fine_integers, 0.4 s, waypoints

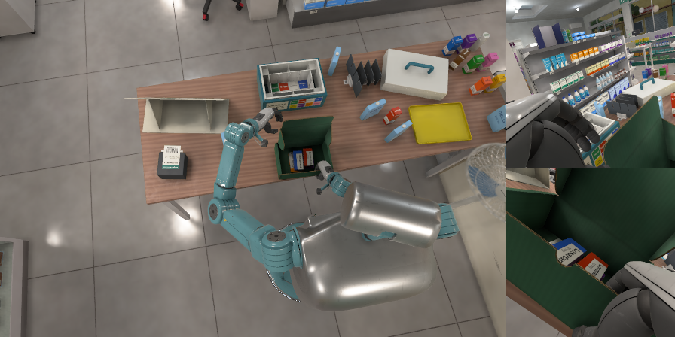R 379 -53 796, 9 17 -98, 100 -4 9, 2, tips 15 33 124, 20 47 124, 5 53 123. L 515 133 1114, -6 -52 -85, -85 48 -23, 29, tips 15 -25 124, 21 -69 125, 4 -69 125. Base. Camera 4 325 2278, 29 -6 -96, -18 -98 0
37944,-5319,79623,-22057,-21357,-2869,205,1506,3291,12411,2009,4679,12413,479,5313,12273,51524,13315,111440,13154,-24174,6417,2892,1518,-2511,12383,2102,-6921,12497,448,-6887,12473,0,0,0

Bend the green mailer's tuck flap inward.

37582,-5447,78597,-22031,-21256,-2677,0,1614,4353,12105,1987,4295,12253,473,5274,12421,52486,9589,111084,15802,-21338,7380,2939,1530,-2475,12390,2100,-6942,12501,448,-6907,12480,9,-5,-2
